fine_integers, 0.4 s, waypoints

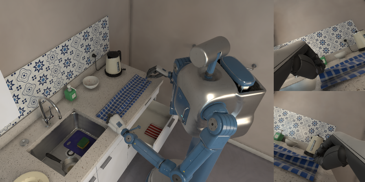R 123 -791 996, 79 -25 -56, 44 -43 79, 0, tips 22 60 176, 34 70 177, 8 68 177, -15 61 80, -31 59 72. L 563 -345 994, 29 -78 -55, -42 41 -81, 0, tips 20 -59 176, 34 -68 177, 9 -69 178, -14 -61 79, -31 -59 72. Camera 726 867 2432, -21 -70 -68, -97 25 5
12314,-79102,99553,20332,10930,8477,0,2184,6003,17585,3428,7009,17727,810,6847,17711,-1466,6084,7958,-3127,5948,7218,56314,-34503,99393,-8109,26007,-14653,0,2048,-5880,17610,3361,-6761,17730,897,-6929,17784,-1424,-6120,7938,-3130,-5945,7233

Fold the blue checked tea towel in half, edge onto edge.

16462,-83163,104247,20981,11129,8359,0,2911,11085,14678,2621,4685,16527,517,4362,16120,-1500,6129,7923,-3064,5944,7225,60469,-38488,103975,-8468,26541,-14022,3,2874,-10988,14756,2517,-4328,16551,541,-4424,16153,-1444,-6159,7901,-3045,-5899,7214
